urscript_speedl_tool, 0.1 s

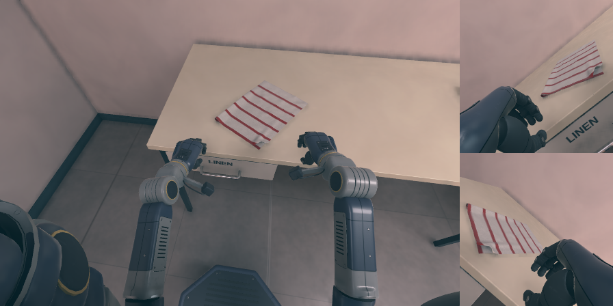R 227 541 382, -2 93 37, -3 -37 93, 31, tips 15 24 124, 21 70 125, 4 70 125, -12 71 121, -28 72 109. L -97 582 391, 11 89 44, -23 45 -86, 15, tips 16 -35 122, 21 -64 124, 4 -66 125, -12 -67 121, -27 -70 110. Base. Head 8 55. Camera 1456, 0 82 57, 100 0 0

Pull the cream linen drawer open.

speedl(in_tool([0.000, 0.000, 0.000, 0.00, 0.00, 0.00]), a=5) # right
rq_move(172) # right
set_thumb([0.000, 0.000, 0.000]) # right
set_index([0.000, 0.000, 0.000]) # right
set_middle([0.000, 0.000, 0.000]) # right
set_ring([0.000, 0.000, 0.000]) # right
set_little([0.000, 0.000, 0.000]) # right
speedl(in_tool([0.056, 0.061, 0.125, 0.15, -0.12, -0.07]), a=5) # left
rq_move(193) # left
set_thumb([-0.004, 0.035, 0.007]) # left
set_index([0.000, -0.012, 0.003]) # left
set_middle([0.010, 0.000, 0.007]) # left
set_ring([0.000, 0.000, 0.000]) # left
set_little([0.000, 0.000, 0.000]) # left
set_base([0.000, 0.000, 0.00])
set_head([0.00, 0.00])
